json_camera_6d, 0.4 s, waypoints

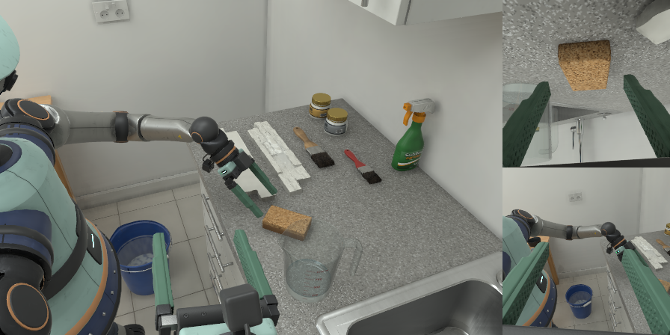R -55 84 443, -27 -53 80, 95 1 32, 80. L 35 83 994, 64 74 21, 42 -56 72, 80. Camera 751, 0 -78 -62
{"right": {"position": [-0.055, 0.084, 0.443], "rotation": [0.178, -0.848, -0.499, 0.947, 0.009, 0.322], "gripper": 0.080}, "left": {"position": [0.035, 0.083, 0.994], "rotation": [-0.649, 0.370, 0.665, 0.418, -0.557, 0.718], "gripper": 0.080}}

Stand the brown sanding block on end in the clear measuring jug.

{"right": {"position": [-0.055, 0.084, 0.443], "rotation": [0.179, -0.848, -0.500, 0.947, 0.009, 0.322], "gripper": 0.080}, "left": {"position": [0.047, 0.120, 1.016], "rotation": [-0.648, 0.372, 0.665, 0.418, -0.556, 0.718], "gripper": 0.080}}
